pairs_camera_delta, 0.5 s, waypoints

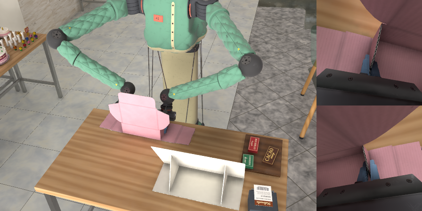R -197 106 2040, -9 96 25, -94 -17 31, 8. L 35 149 1993, -9 97 22, -94 -15 29, 3. Base. Camera 1346, -6 -79 -61

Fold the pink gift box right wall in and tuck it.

R: position x=+0 y=-17 z=-8 rotation rx=+1.0 ry=+0.3 rz=-0.4 grip=+18 | L: position x=+2 y=+5 z=+5 rotation rx=-0.6 ry=-0.3 rz=-0.2 grip=-3
